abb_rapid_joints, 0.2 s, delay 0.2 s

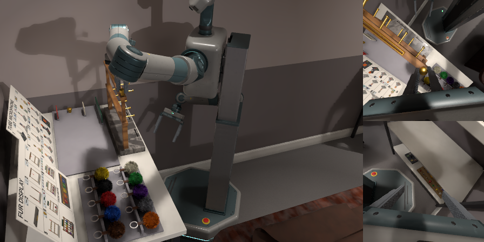R joints -32 10 -14 125 -150 69 -68, 261 -65 641, 24 54 -80, 96 -22 14, 128. L joints 146 64 -124 140 -62 86 150, 360 315 1141, 0 0 -100, -99 13 0, 27. Torso joints 730. Base. Camera -170 1527 1828, 17 -82 -54, -97 -23 5
T_ROB_R: MoveAbsJ [-31.8,9.9,-14.0,125.3,-150.3,68.8,-67.6], vmax, fine, tool0;
T_ROB_R: g_MoveTo 128.0;
T_ROB_L: MoveAbsJ [146.0,64.4,-123.6,139.9,-62.0,85.8,150.2], vmax, fine, tool0;
T_ROB_L: g_MoveTo 26.9;
Set_torso [730.3];
Set_base [0.0,0.0,0.0];

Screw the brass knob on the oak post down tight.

T_ROB_R: MoveAbsJ [-31.8,9.9,-14.0,125.2,-150.3,68.7,-67.6], vmax, fine, tool0;
T_ROB_L: MoveAbsJ [142.2,65.2,-119.3,139.9,-62.5,87.5,110.5], vmax, fine, tool0;
T_ROB_L: g_MoveTo 17.0;
Set_base [-0.1,0.0,0.0];
